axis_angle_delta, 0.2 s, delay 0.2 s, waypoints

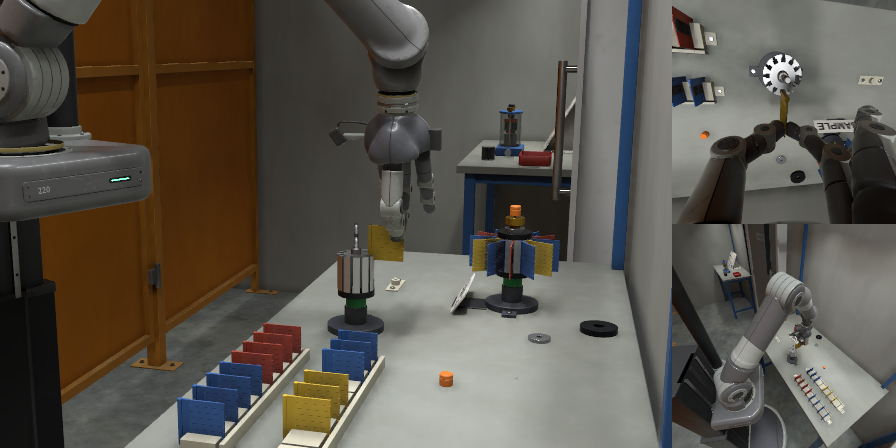R 448 392 1033, -6 12 -99, -39 91 13, 0, tips 0 -10 175, 30 103 173, 0 10 178, -30 106 172. Base. Camera 1180 -692 1296, -61 77 -20, 79 62 0

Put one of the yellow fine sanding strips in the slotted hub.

position: 0.0 0.0 0.0; rotation: -0.46 -0.86 0.24 0.4; gripper: 0.0; thumb: 0.0 1.8 -0.9; index: 0.0 0.6 -0.4; middle: 0.0 -2.7 -1.5; ring: 0.0 0.3 -0.2
